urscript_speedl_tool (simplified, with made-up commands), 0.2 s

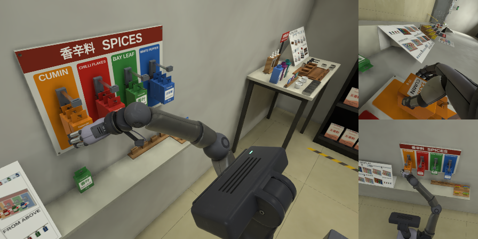R -265 429 489, -61 55 58, -68 1 -73, 58, tips 12 3 104, 18 73 105, 3 73 105, -11 73 102. Base. Camera 1522, 3 58 81, 100 -4 0

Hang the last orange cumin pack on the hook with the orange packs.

speedl(in_tool([0.069, 0.006, -0.057, 0.00, 0.00, 0.00]), a=5)
rq_move(33)
set_thumb([0.001, -0.036, 0.000])
set_index([0.000, 0.039, 0.000])
set_middle([0.000, 0.032, 0.000])
set_ring([0.000, 0.038, 0.000])
set_base([0.000, 0.000, 0.00])
